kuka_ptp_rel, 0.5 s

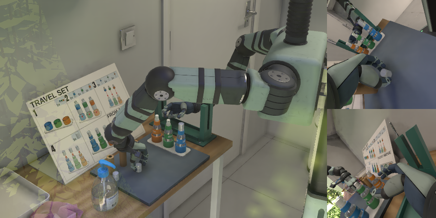R joints 67 44 44 86 -58 -13 -16, 476 -91 99, -6 100 -4, 100 6 0, 40, tips 13 13 104, 20 66 105, 5 66 105, -8 34 55. L joints 101 23 18 76 -13 -42 -109, 499 174 33, 0 1 -100, 18 98 1, 28, tips 13 -20 104, 20 -61 105, 5 -59 105, -8 -34 55. Torso joints 798. Base. Camera -63 1332 953, 33 -81 -48, -93 -37 0

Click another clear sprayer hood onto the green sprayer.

R: GRIP(40.3)
L: PTP_REL {A1 -0.35, A2 -0.15, A3 0.13, A4 -0.47, A5 -0.02, A6 -0.17, A7 0.13}
L: GRIP(15.2)
L: SET_thumb({thumb_x -0.2, thumb_y -2.6, thumb_z 0.6})
L: SET_index({index_x 0.1, index_y 5.8, index_z 0.2})
L: SET_middle({middle_x 0.0, middle_y 7.5, middle_z 0.2})
